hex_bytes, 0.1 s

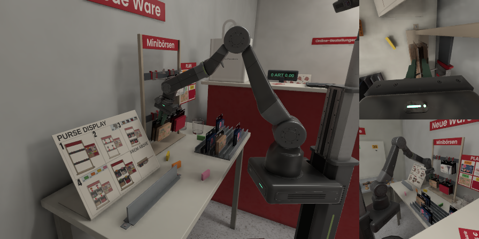R -102 338 1090, -30 94 16, -82 -34 45, 14. Base. Camera 524, 0 29 96, 100 -1 0

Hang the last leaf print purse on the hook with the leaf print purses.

80D8017EC800800800DF5800800800
